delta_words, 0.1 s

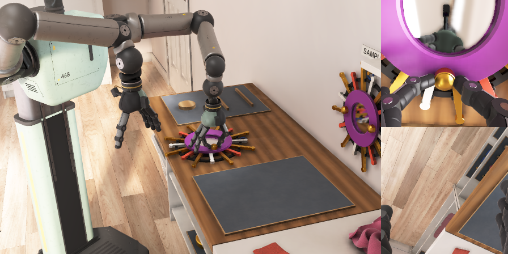R -194 671 1358, 0 100 0, 63 0 77, 126, tips 0 -75 145, 23 74 147, 0 74 147, -23 74 147. L 52 893 1693, -1 100 -1, 97 1 25, 20, tips 0 20 144, 23 -86 142, 0 -18 146, -23 -78 145. Base. Camera 939, -2 43 90, 100 4 0

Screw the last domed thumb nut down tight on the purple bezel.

R right 0 tipaway 0 L left 1 up 1 cw 20 close 15t500471485i500500500m500541475r500500500 B500500500
